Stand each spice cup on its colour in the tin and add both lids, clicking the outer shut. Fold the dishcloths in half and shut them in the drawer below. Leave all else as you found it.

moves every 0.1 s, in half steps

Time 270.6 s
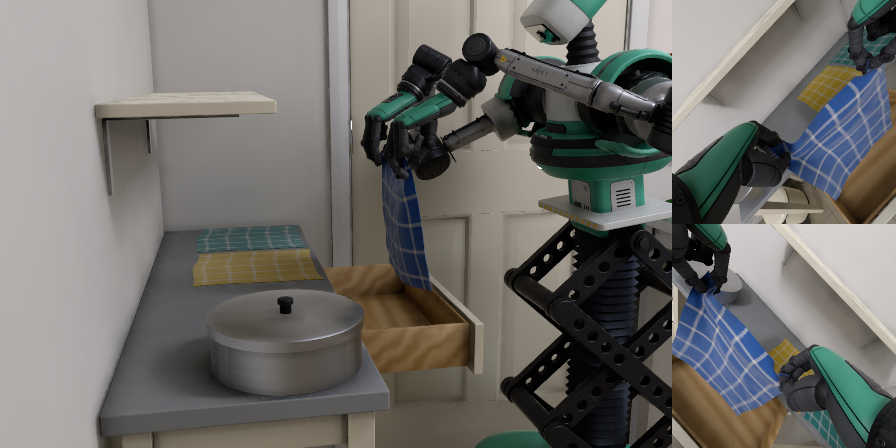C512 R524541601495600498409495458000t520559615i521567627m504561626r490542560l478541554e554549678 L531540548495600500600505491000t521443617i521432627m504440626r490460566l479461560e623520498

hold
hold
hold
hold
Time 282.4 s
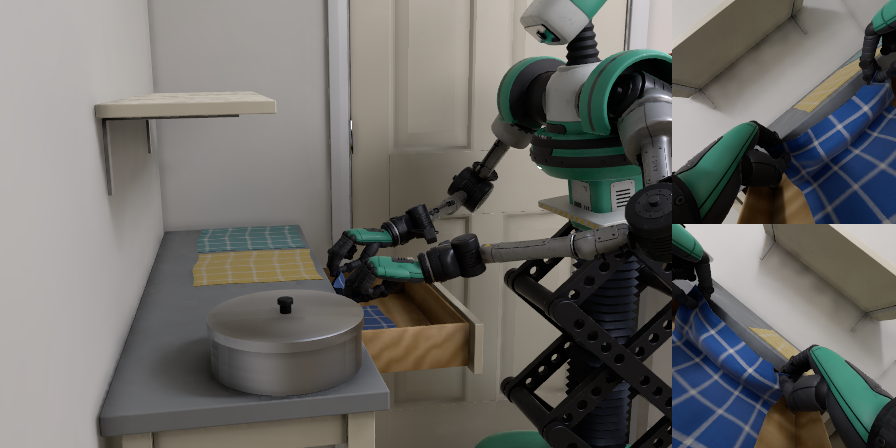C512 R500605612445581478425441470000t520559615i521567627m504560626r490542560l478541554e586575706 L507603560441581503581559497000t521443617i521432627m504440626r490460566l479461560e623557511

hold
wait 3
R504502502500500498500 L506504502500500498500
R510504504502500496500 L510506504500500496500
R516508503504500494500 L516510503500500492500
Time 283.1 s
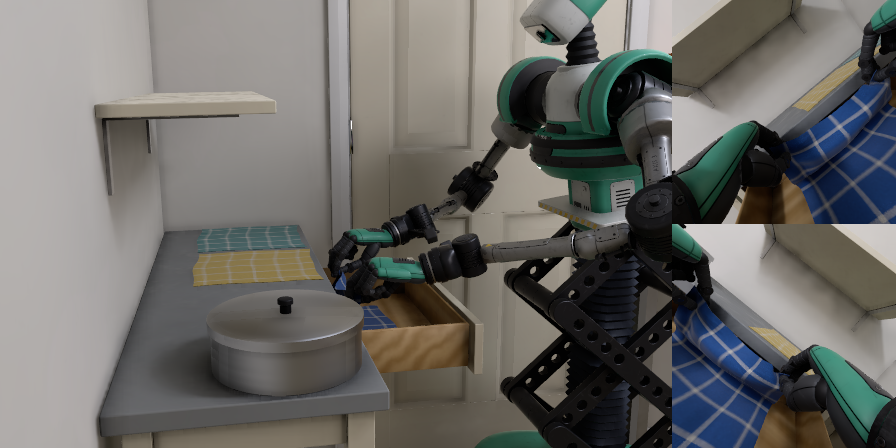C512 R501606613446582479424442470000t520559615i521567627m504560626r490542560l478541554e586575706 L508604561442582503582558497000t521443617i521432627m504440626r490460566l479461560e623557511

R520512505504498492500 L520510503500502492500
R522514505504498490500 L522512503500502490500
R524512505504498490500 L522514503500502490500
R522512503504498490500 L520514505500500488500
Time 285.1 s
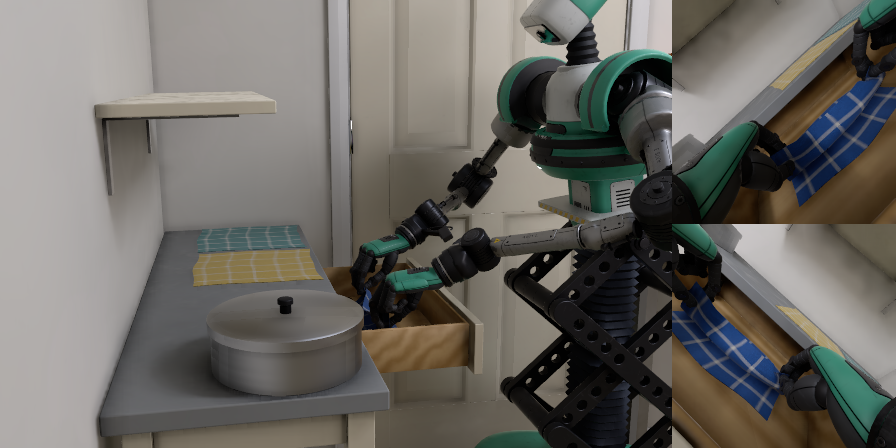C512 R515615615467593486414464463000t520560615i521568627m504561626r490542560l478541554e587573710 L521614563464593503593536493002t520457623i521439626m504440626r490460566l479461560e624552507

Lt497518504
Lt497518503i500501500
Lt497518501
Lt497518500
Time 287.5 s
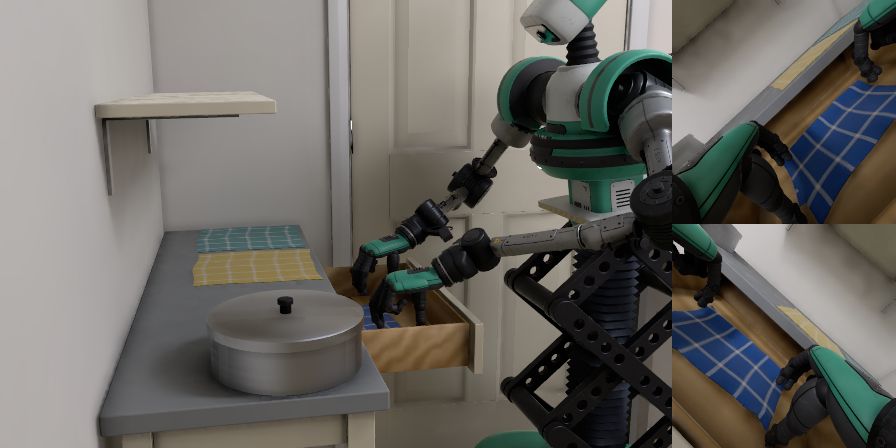C512 R515615615467593486414464463056t507489622i521560626m504560625r490542560l478541554e587573710 L521614563464593503593536493061t511516621i521441626m504440626r490460566l479461560e624552507

Rt499494498 Lt503482505
Rt499495498 Lt501484504
Lt501483503
Lt501483502
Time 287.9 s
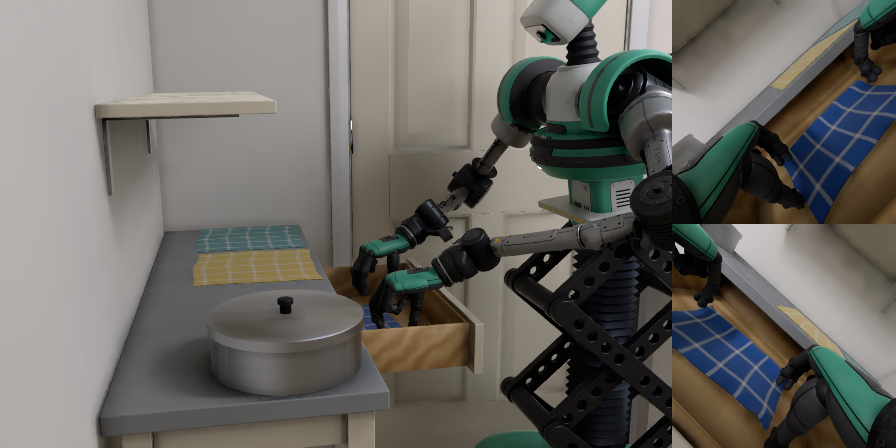C512 R515615615467593486414464463063t506482620i521560626m504560625r490542560l478541554e587573710 L521614563464593503593536493041t513496627i521441626m504440626r490460566l479461560e624552507

Lt502482501
Lt503483500
Lt503483499
Lt503483498
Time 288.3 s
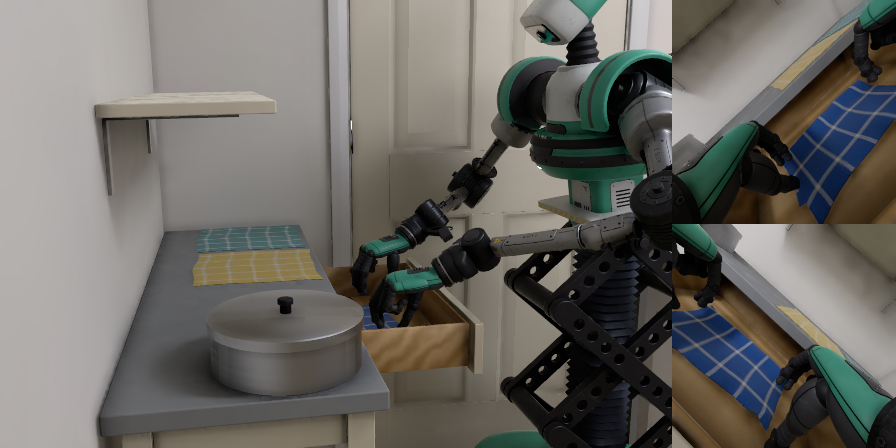C512 R515615615467593486414464463063t506482620i521560626m504560625r490542560l478541554e587573710 L521614563464593503593536493019t516475627i521441626m504440626r490460566l479461560e624552507

Lt503483497
Lt502486497
Lt502489497
L500500502t501492497
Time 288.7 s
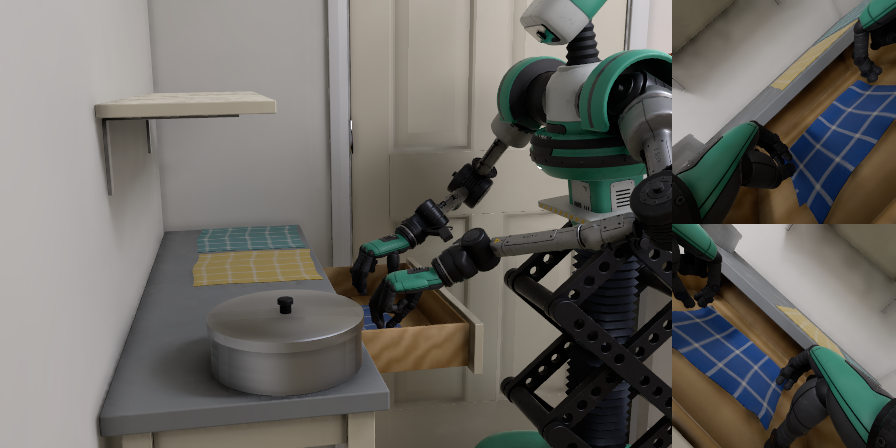C512 R515615615467593486414464463063t506482620i521560626m504560625r490542560l478541554e587573710 L521614563464593503593536493001t519456624i521441626m504440626r490460566l479461560e624552507

L502502508500500502500t501494497
L504504510t501495497
L504504510500500502500
L502504508
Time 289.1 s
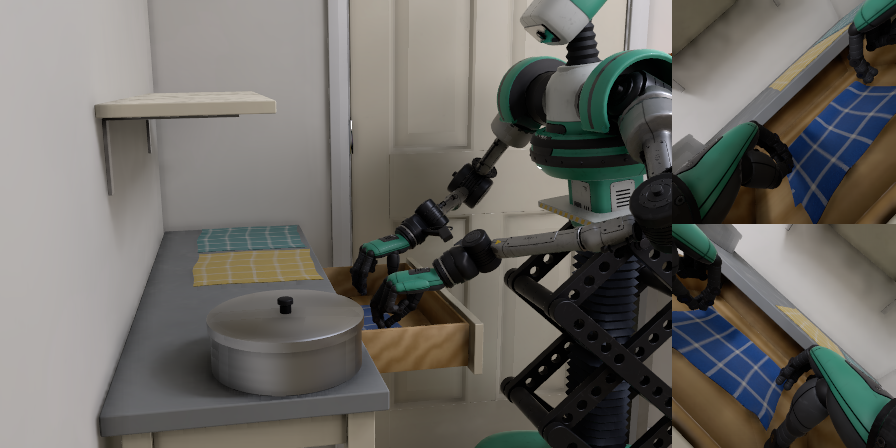C512 R515615615467593486414464463063t506482620i521560626m504560625r490542560l478541554e587573710 L522614565463593503593537493000t520452621i521440626m504440626r490460566l479461560e624553508

L504506506500500502500
L504508504t500498499
L504508502
L502508502
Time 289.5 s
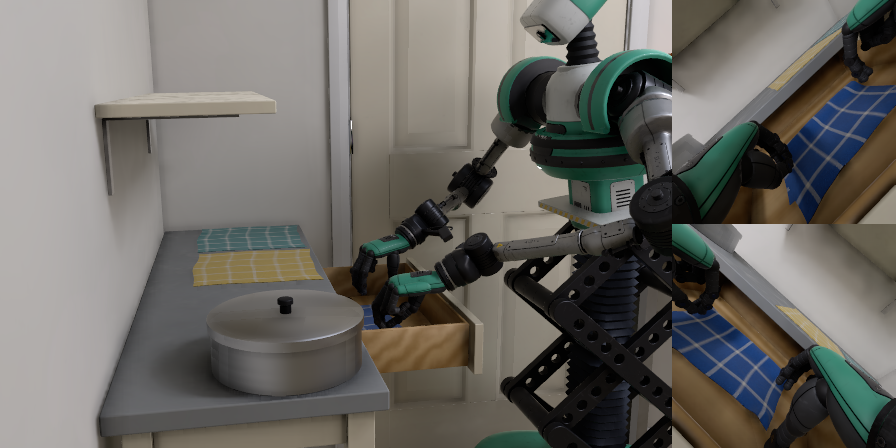C512 R515615615467593486414464463063t506482620i521560626m504560625r490542560l478541554e587573710 L522616566463593503592537493000t520451621i521439626m504440626r490460566l479461560e624554509

L502508502
L502508502
L502508502
L502510502
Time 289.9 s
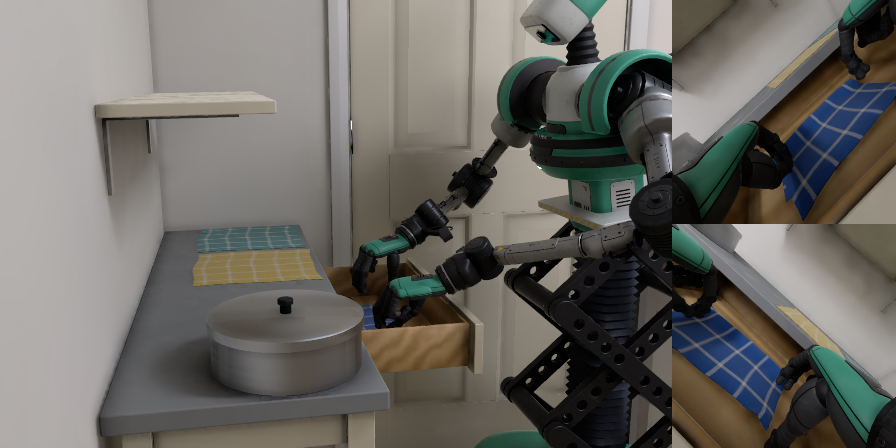C512 R515615615467593486414464463063t506482620i521560626m504560625r490542560l478541554e587573710 L523618566463593503592538493000t520451621i521439626m504440626r490460566l479461560e625555509

L502512500
L502512500
L502510500
L502508500
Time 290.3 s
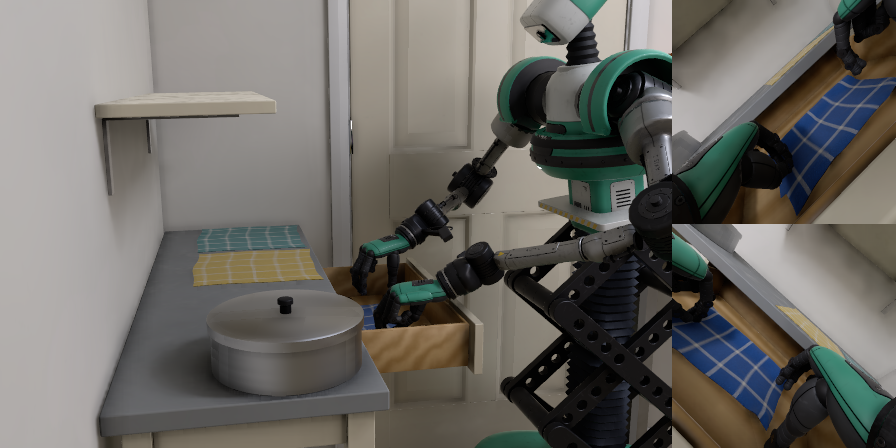C512 R515615615467593486414464463063t506482620i521560626m504560625r490542560l478541554e587573710 L523620566463593503592537493000t520451621i521439626m504440626r490460566l479461560e625557510

hold
hold
hold
L500500502500500498500
L498500500500500492500
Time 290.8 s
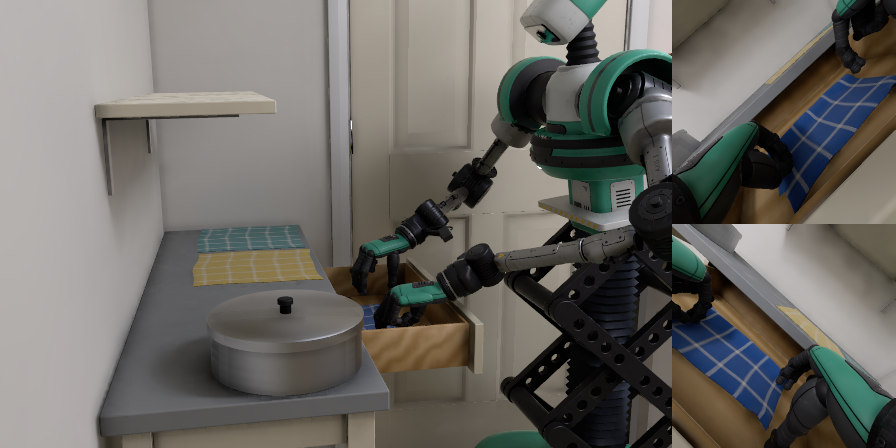C512 R515615615467593486414464463063t506482620i521560626m504560625r490542560l478541554e587573710 L523621566463593503593537493000t520451621i521439626m504440626r490460566l479461560e625557510

L498498500500500488500
L498498498499500486500
L498500500500500488500
hold
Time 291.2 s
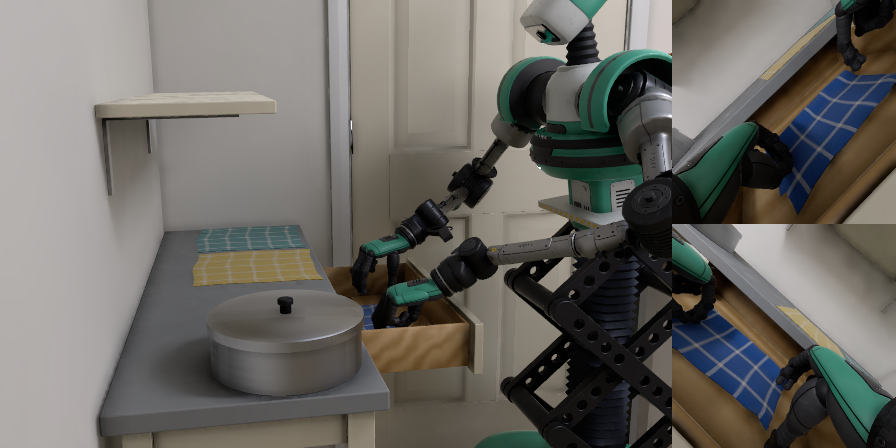C512 R515615615467593486414464463063t506482620i521560626m504560625r490542560l478541554e587573710 L523621566471596502596529493000t520451621i521439626m504440626r490460566l479461560e622555510

hold
L500502500
hold
hold
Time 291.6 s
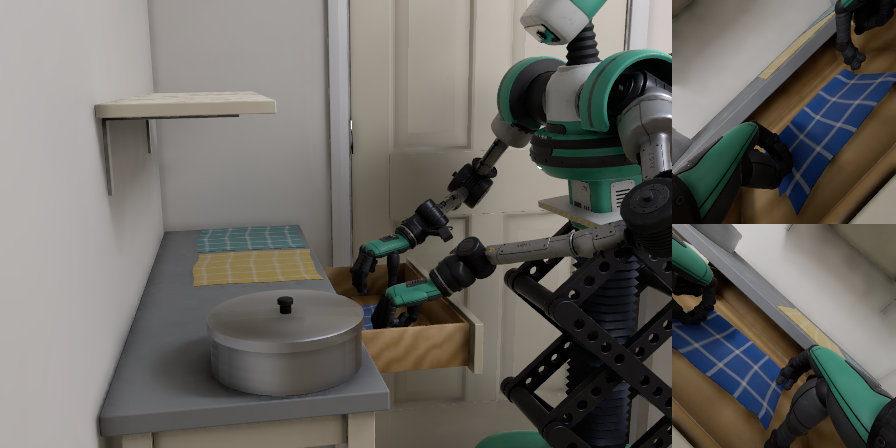C512 R515615615467593486414464463063t506482620i521560626m504560625r490542560l478541554e587573710 L523621566472596502596528493000t520451621i521439626m504440625r490460566l479461560e621555510

L502502500
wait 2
L500500500
L498500498
L496502498
L492502496
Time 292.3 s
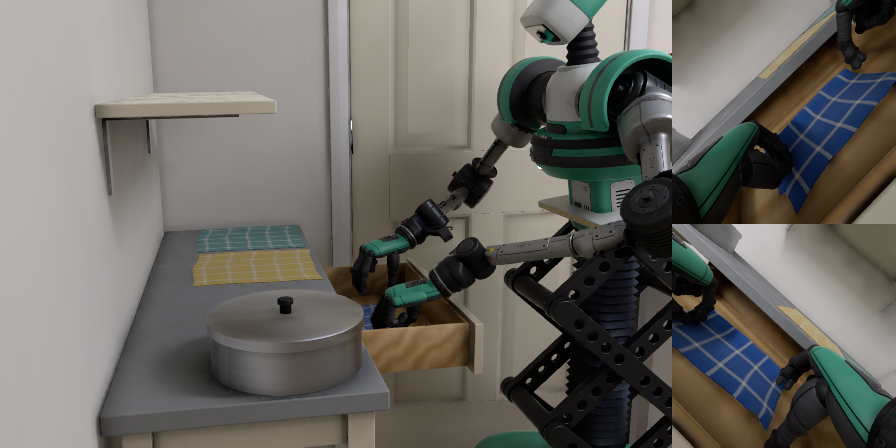C512 R515615615467593486414464463063t506482619i521560626m504560625r490542560l478541554e587573710 L523622566472596502596528493000t520451621i521439626m504441625r490460566l479461560e621555510

L490502494
L488502493500500502500
L486500493
L486500495500500502500
